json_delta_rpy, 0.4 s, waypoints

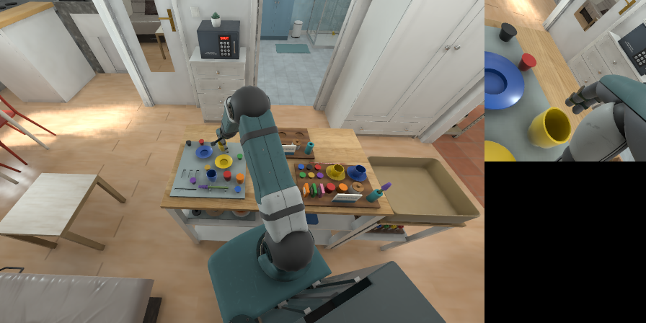R 690 -41 896, 2 -7 -100, 100 0 2, 96, tips 15 -12 123, 21 106 124, 4 106 126. Base. Head -24 53. Camera 8 143 1644, 55 -24 -80, -40 -91 0

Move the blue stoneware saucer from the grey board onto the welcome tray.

{"arm": {"position": {"x": 34.5, "y": 107.9, "z": -17.7}, "rotation": {"roll": -1.3, "pitch": 0.9, "yaw": 11.4}, "grip": 0.99, "thumb": {"thumb_x": 0.1, "thumb_y": 0.0, "thumb_z": 0.2}, "index": {"index_x": 0.5, "index_y": 0.0, "index_z": -0.2}, "middle": {"middle_x": 0.1, "middle_y": 0.2, "middle_z": 0.0}}}
